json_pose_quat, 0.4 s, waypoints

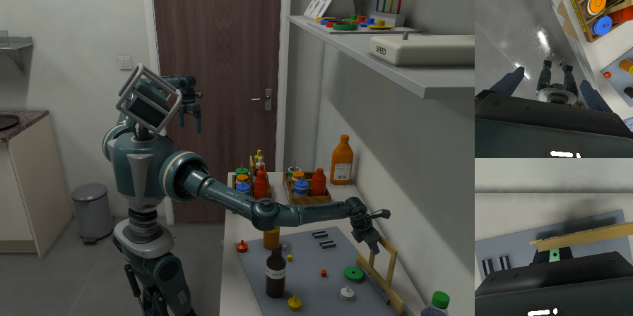R 451 -760 142, 41 -24 -88, -51 -86 0, 16. L 334 114 415, 0 0 -100, 0 -100 0, 110. Base. Camera -649 -1188 982, 64 65 -41, 71 -71 -1
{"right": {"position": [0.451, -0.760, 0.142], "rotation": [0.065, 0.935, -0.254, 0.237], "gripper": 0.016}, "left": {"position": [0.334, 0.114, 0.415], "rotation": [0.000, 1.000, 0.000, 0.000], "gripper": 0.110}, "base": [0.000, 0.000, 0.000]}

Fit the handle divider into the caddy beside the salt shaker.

{"right": {"position": [0.451, -0.760, 0.156], "rotation": [0.068, 0.933, -0.259, 0.240], "gripper": 0.000}}
